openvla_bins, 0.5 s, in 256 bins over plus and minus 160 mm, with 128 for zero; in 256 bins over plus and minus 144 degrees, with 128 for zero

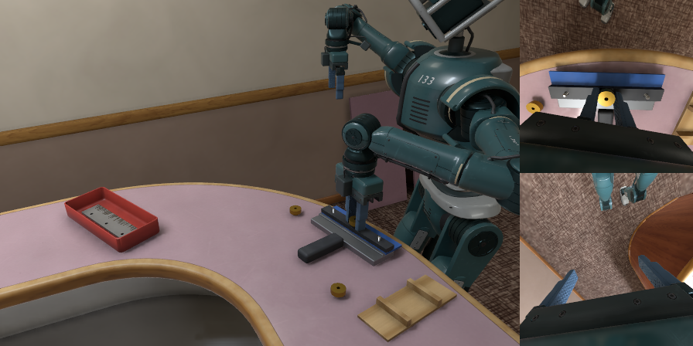R 234 -259 1400, 5 89 45, 5 45 -89, 110. L 209 103 987, 4 89 46, 37 41 -83, 27. Base. Camera 590, -5 -89 -45

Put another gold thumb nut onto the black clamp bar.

128 128 128 128 128 128 255 128 126 127 128 128 128 92 128 128 128
